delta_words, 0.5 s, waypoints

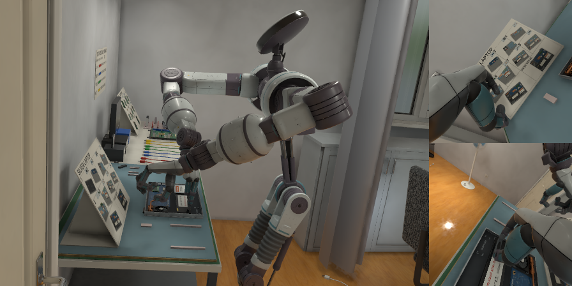R -30 676 1659, 0 100 -1, 9 -1 -100, 17, tips 21 33 154, 22 86 154, 9 55 79. L -170 584 1402, -35 91 -21, 92 30 -24, 16, tips 24 -32 133, 26 -84 135, 9 -54 93. Base. Camera 751, 3 25 97, 99 -11 0

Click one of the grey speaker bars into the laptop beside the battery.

R right 36 down 18 away 3 tipaway 0 close 15t503524493i504479494m500500500 L right 0 open 1t500500500m500500500 B500500500
